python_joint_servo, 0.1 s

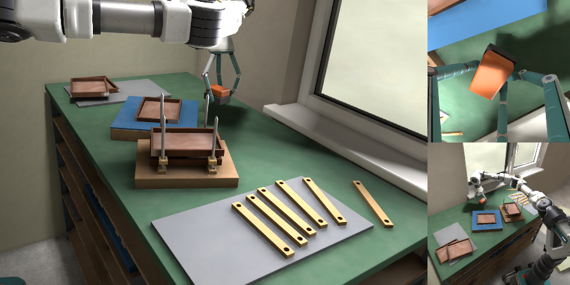R joints 65 86 -55 65 -102 102 -148, 389 -714 897, -19 -7 -98, 56 -82 -5, 35, tips 0 -43 199, 5 13 194, -5 14 194. Torso joints 300. Base. Camera -730 -481 1290, 88 -17 -44, -15 -98 8
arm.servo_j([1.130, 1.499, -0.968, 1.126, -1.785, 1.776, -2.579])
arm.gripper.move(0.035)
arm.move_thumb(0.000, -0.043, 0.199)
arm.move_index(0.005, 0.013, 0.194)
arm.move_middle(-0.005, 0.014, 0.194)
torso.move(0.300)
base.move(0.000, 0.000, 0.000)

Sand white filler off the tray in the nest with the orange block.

arm.servo_j([1.084, 1.444, -0.989, 0.946, -1.810, 1.686, -2.647])
arm.gripper.move(0.020)
arm.move_thumb(0.000, -0.006, 0.189)
arm.move_index(0.002, -0.007, 0.189)
arm.move_middle(-0.004, -0.013, 0.188)
